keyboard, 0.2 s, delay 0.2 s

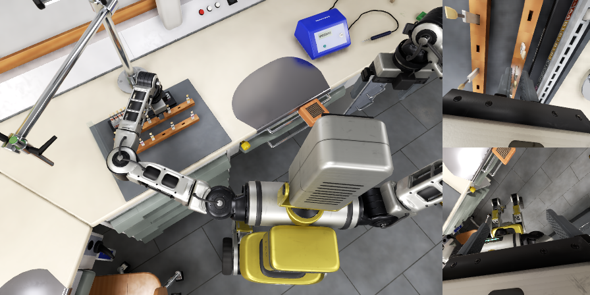R 399 606 416, 0 100 0, 100 0 -3, 110. L -244 982 578, 0 100 0, -53 0 85, 18. Base. Camera 1033, 0 92 40, 100 0 0

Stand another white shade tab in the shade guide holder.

L> r7 x18
